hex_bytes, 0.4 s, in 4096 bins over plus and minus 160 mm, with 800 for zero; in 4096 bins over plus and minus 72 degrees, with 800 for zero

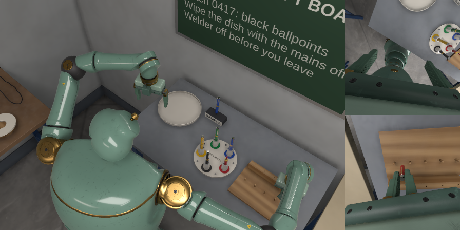R 428 1210 508, 1 100 1, -86 0 51, 12. L -111 965 824, 0 100 0, 93 0 -36, 110. Base. Camera 2166, -2 79 61, 100 3 0

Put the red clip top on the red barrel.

742C196507FF804658FFF800800800800800800000800800800
